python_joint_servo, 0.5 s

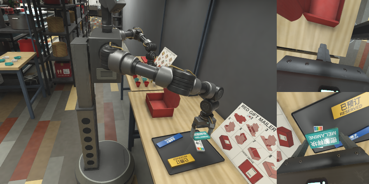R joints 87 42 -110 69 -68 5 25, 584 -435 124, 2 -1 -100, -100 -5 -1, 99. L joints 92 54 -114 120 -52 -1 63, 427 265 163, 1 -34 -94, -100 -3 0, 0. Torso joints 836. Base. Camera 76 -1100 787, 15 86 -48, 99 -14 6
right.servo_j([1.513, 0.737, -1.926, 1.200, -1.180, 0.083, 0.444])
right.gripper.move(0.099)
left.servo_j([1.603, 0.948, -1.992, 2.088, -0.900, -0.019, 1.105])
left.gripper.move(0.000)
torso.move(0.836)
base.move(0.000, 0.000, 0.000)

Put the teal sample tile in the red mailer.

right.servo_j([1.488, 0.660, -1.858, 1.663, -1.238, -0.101, 0.959])
right.gripper.move(0.090)
left.servo_j([1.599, 0.948, -1.993, 2.085, -0.897, -0.022, 1.101])
torso.move(0.837)
